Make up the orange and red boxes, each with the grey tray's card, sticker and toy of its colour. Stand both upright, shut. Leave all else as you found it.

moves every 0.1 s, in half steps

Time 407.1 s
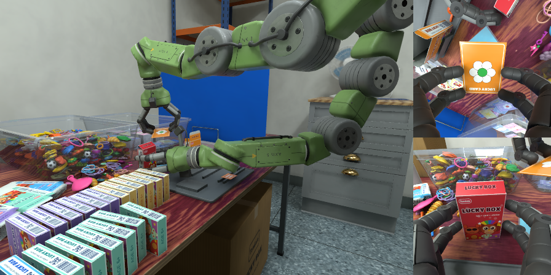C512 R460556428412519543544501590066t518459646i518541647m482541647r482459647e590532416 L465537457512597522401513497049t518532632i518468632m482468632r482532632e512483388

L522476439e519534458
L517496450
L507506476
L502510494
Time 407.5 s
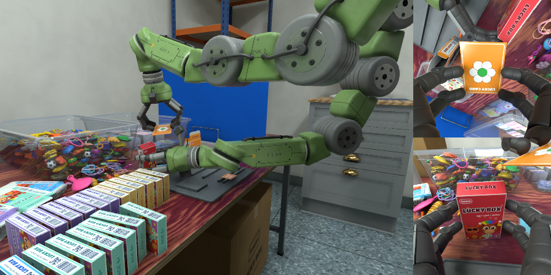C512 R460556428412519543544500590066t518459646i518541647m482541647r482459647e590532416 L468535447513597523401513497049t518532632i518468632m482468632r482532632e515489381

L502510500
hold
R502498500
L502498498
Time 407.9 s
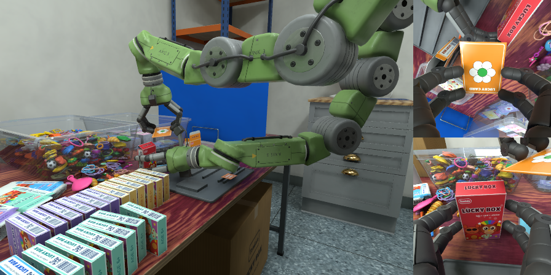C512 R460556428412519543544501590066t518459646i518541647m482541647r482459647e590532416 L467536448513597522401514497049t518532632i518468632m482468632r482532632e515489382

hold
hold
hold
L502500500
hold
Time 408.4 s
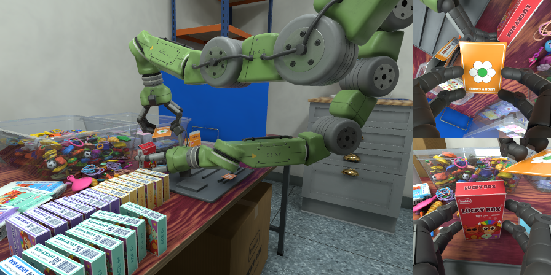C512 R460556428412519543544501590066t518459646i518541647m482541647r482459647e590532416 L467536448513597522401514497049t518532632i518468632m482468632r482532632e515489382

hold
L502498500
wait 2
Rt500505500i500495500m500495500r500505500
hold
Rt500505500i500495500m500495500r500505500
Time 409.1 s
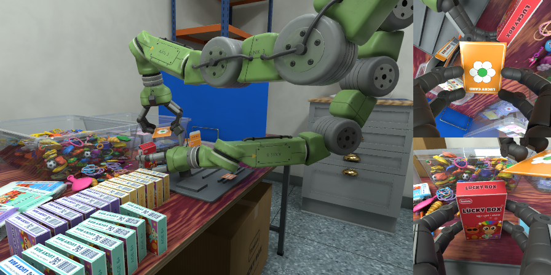C512 R460556428412519543544501590060t518463647i518538647m482538647r482463647e590532416 L467536448513597522401514497049t518532632i518468632m482468632r482532632e515489382

Rt500501500i500498500m500498500r500501500
Rt500501500r500502500
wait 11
L502504500502498500500
L502508502506498502500
L502510500
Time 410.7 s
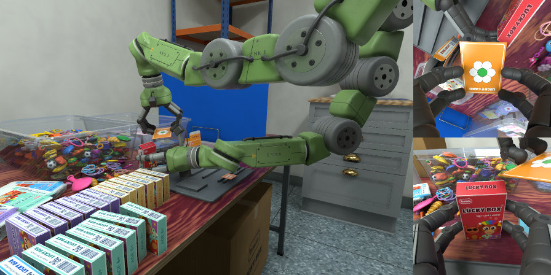C512 R460556428412519543544501590060t518462647i518538647m482538647r482463647e590532416 L467537448512596524401514497049t518532632i518468632m482468632r482532632e515491381

L500506500
L500506500
L498506502
L498504502
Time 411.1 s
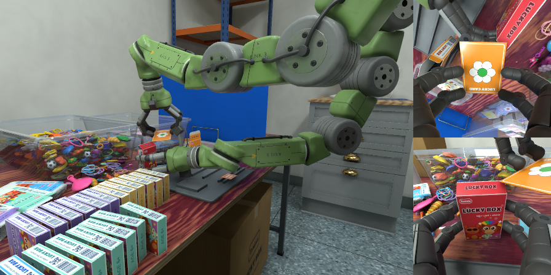C512 R460556428412519543544501590060t518462647i518538647m482538647r482463647e590532416 L467539448512596525401513497049t518532632i518468632m482468632r482532632e515492381

L498504500
L500504500
L500504500
L500502500
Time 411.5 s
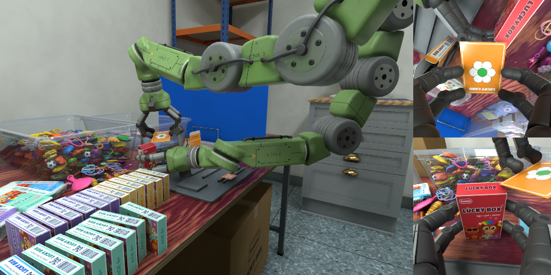C512 R460556428412519543544501590060t518462647i518538647m482538647r482463647e590532416 L466540448512596525401513497049t518532632i518468632m482468632r482532632e515492381

L500502500
L500502500
L502502500
L502502500
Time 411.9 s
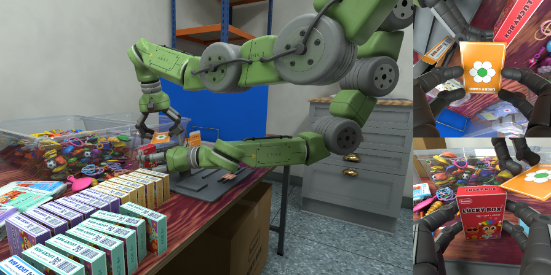C512 R460556428412519543544501590060t518462647i518538647m482538647r482463647e590532416 L466541449512596525401513497049t518532632i518468632m482468632r482532632e514492381

hold
hold
hold
hold
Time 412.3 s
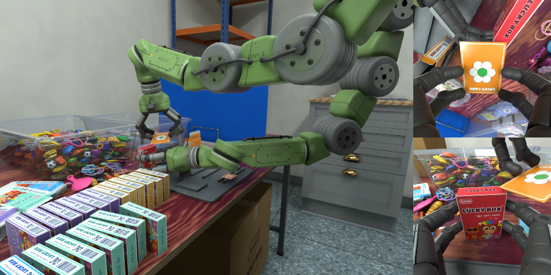C512 R460556428412519543544501590060t518462647i518538647m482538647r482463647e590532416 L466541449512596525401513497049t518532632i518468632m482468632r482532632e514492381

hold
hold
Rt500504499i500494499m500494499r500505499
Rt500505499i500493499m500493499r500506499
Ri500493499
Rr500506499
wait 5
L502496500
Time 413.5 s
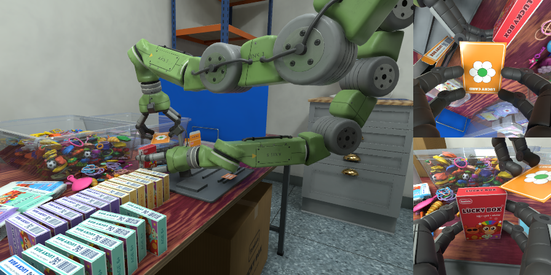C512 R460556428412519543544501590058t518463646i518538647m482538647r482463646e590532416 L466541449512596525401513497049t518532632i518468632m482468632r482532632e514492381

L502494502
L504494506
L508496510
L508498510
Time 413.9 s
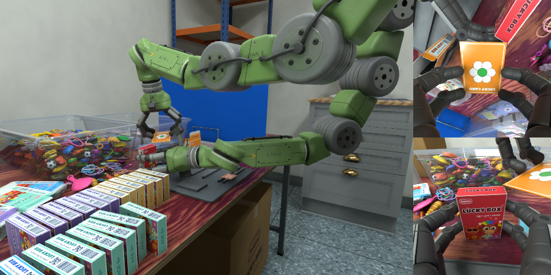C512 R460556428412519543544501590058t518463646i518538647m482538647r482463646e590532416 L466541450512596525401513497049t518532632i518468632m482468632r482532632e514491382

L506500508
hold
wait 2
L502500500
L502502500
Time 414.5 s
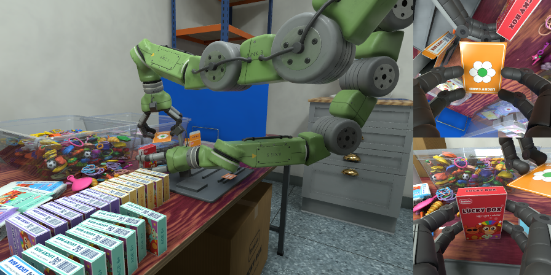C512 R460556428412519543544501590058t518463646i518538647m482538647r482463646e590532416 L467541451512596525401513497049t518532632i518468632m482468632r482532632e514491383

L502502498
L502502498
hold
hold
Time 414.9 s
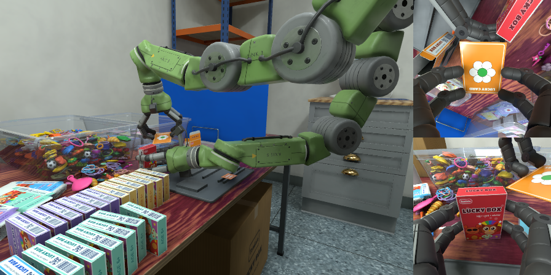C512 R460556428412519543544501590058t518463646i518538647m482538647r482463646e590532416 L467542451512596525401513497049t518532632i518468632m482468632r482532632e515492383

hold
L502498498
L500498496
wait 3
L502498498
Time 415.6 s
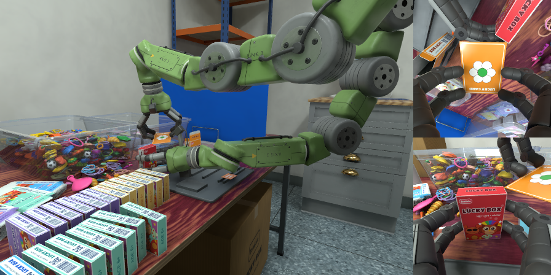C512 R460556428412519543544501590058t518463646i518538647m482538647r482463646e590532416 L466542451512596525401513497049t518532632i518468632m482468632r482532632e514492382

L500498496
hold
L500500496
hold
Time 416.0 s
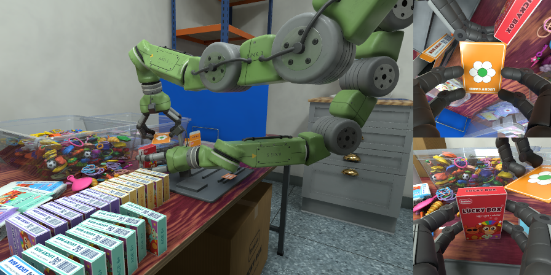C512 R460556428412519543544501590058t518463646i518538647m482538647r482463646e590532416 L466542450512596525401513497049t518532632i518468632m482468632r482532632e514492382

L502500496
hold
L502498498
hold
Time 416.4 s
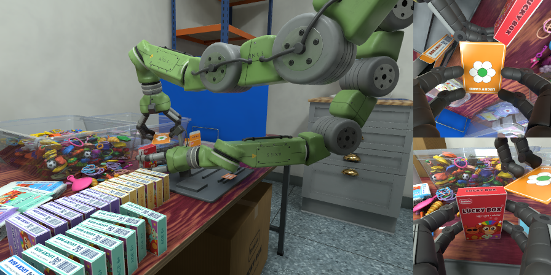C512 R460556428412519543544501590058t518463646i518538647m482538647r482463646e590532416 L466542450512596525401513497049t518532632i518468632m482468632r482532632e514492382

hold
hold
L500498500
hold
L500498500
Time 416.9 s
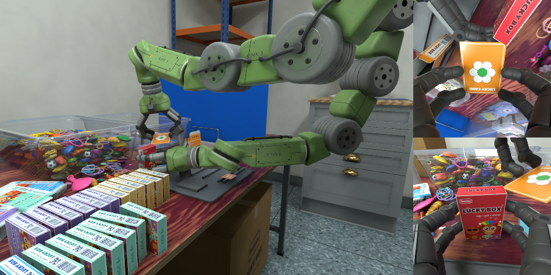C512 R460556428412519543544501590058t518463646i518538647m482538647r482463646e590532416 L466542450512596525401513497049t518532632i518468632m482468632r482532632e514492382

hold
hold
hold
hold
L500498500
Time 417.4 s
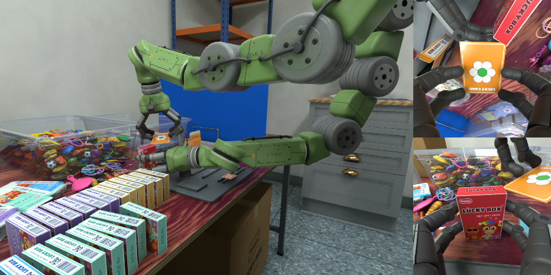C512 R460556428412519543544500590058t518463646i518538647m482538647r482463646e590532416 L466542450512596525401513497049t518532632i518468632m482468632r482532632e514492382

hold
L500498500
L500498500
hold
